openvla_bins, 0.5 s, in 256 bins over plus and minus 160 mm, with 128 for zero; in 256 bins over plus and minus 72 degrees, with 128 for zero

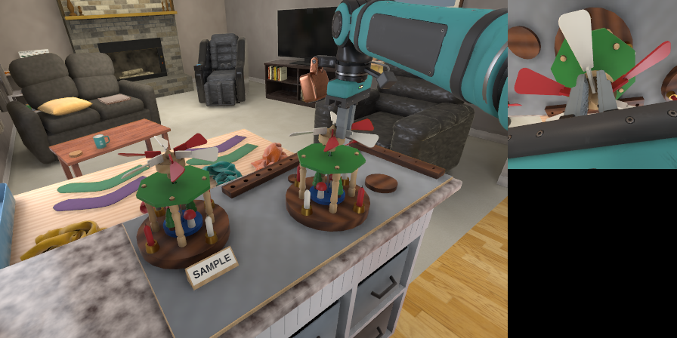R 208 -87 664, 3 86 50, -70 37 -61, 14. Camera 1350, -5 -88 -48

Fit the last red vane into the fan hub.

129 108 120 128 126 127 39
